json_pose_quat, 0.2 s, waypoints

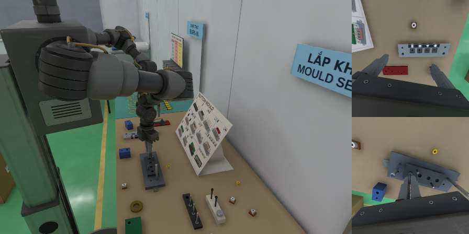R 342 69 88, 0 0 -100, 32 -95 0, 5. L 439 332 142, 1 0 -100, -90 43 -1, 110. Base. Camera 80 -771 728, 39 80 -46, 90 -44 0
{"right": {"position": [0.342, 0.069, 0.088], "rotation": [0.001, -0.987, -0.162, 0.000], "gripper": 0.005}, "left": {"position": [0.439, 0.332, 0.142], "rotation": [0.002, -0.533, 0.846, -0.002], "gripper": 0.110}, "base": [0.000, 0.000, 0.000]}

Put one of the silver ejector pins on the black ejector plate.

{"right": {"position": [0.341, 0.068, 0.086], "rotation": [0.002, -0.987, -0.161, -0.001], "gripper": 0.000}, "left": {"position": [0.439, 0.333, 0.142]}}
